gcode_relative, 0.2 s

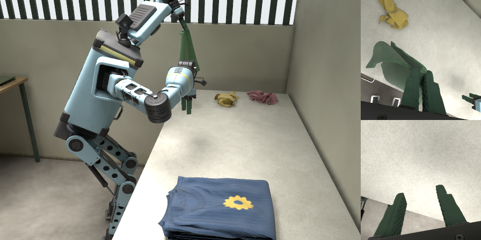R 399 -290 964, 1 0 -100, 27 -96 0, 44. L 481 148 1277, 44 -28 -85, -2 -95 30, 7. Base. Camera 127 -1658 1540, 16 90 -41, 98 -17 0

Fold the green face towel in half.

T2 G91 G1 X0.0 Y0.0 Z0.0 A0.0 B0.0 C0.0 S5.8
M100 (base) -7.5 -15.9 -0.9
